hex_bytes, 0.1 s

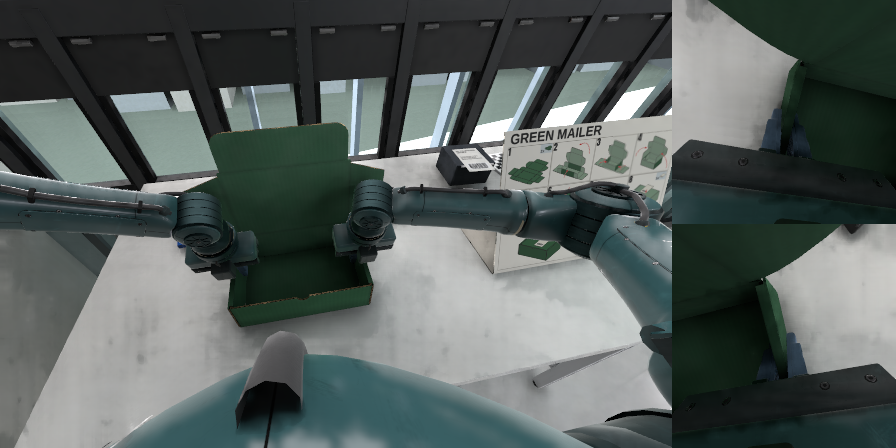R 47 480 359, -5 97 25, 98 0 18, 9. L -200 468 316, -4 97 25, 98 -1 18, 9. Base. Head -10 46. Camera 514, 0 72 69, 100 0 0

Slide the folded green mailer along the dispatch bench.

7FE8057F98048017FAF498037FB7FA800800800FFF800800800800800
